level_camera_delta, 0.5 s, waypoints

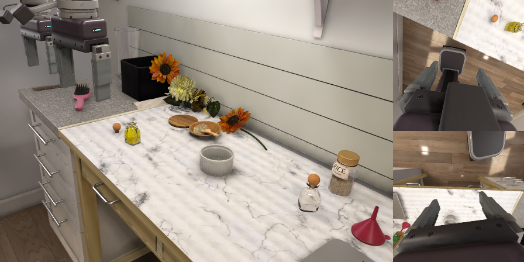R -197 201 597, 0 100 0, -79 0 61, 94. L -402 249 902, 0 100 0, 79 0 -61, 94. Camera 463, 2 43 90, 100 -5 0

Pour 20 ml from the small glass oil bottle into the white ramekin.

R500548500500500500500 L500548500500500500500
